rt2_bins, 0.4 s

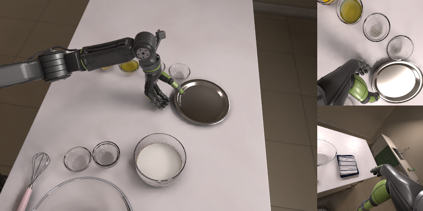R 361 8 397, 0 0 -100, 100 0 0, 96, tips 15 -12 123, 21 106 124, 4 106 125, -13 107 122, -28 104 102. L 290 812 50, 72 41 -56, 48 29 83, 68, tips 15 -6 124, 21 -89 125, 4 -89 125, -12 -88 121, -27 -89 109. Camera 726 372 839, -44 39 -81, 60 80 5

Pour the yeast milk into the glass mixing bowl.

0 128 128 128 128 128 128 0 128 128 128 128 128 128 128 128 128 128 128 128 128 128 128 112 118 178 132 131 124 73 128 128 128 128 128 128 128 130 129 128 128 128 128 128 128
